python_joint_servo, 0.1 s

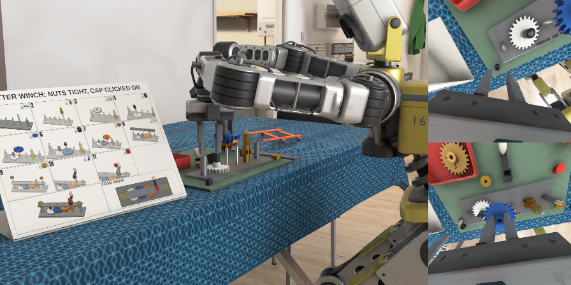R joints 104 6 -90 79 -76 94 -94, 439 37 121, 0 0 -100, -22 -98 0, 19. L joints 102 48 -92 107 100 -95 7, 422 190 99, 0 0 -100, -80 -59 0, 32. Torso joints 240. Base. Camera -129 1415 367, 40 -90 -19, -92 -40 0
right.servo_j([1.814, 0.103, -1.573, 1.378, -1.335, 1.642, -1.636])
right.gripper.move(0.019)
left.servo_j([1.787, 0.829, -1.597, 1.872, 1.747, -1.652, 0.114])
left.gripper.move(0.032)
torso.move(0.240)
base.move(0.000, 0.000, 0.000)

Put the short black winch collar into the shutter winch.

right.servo_j([1.811, 0.080, -1.572, 1.374, -1.337, 1.633, -1.617])
right.gripper.move(0.000)
left.servo_j([1.732, 0.873, -1.637, 1.910, 1.683, -1.595, -0.144])
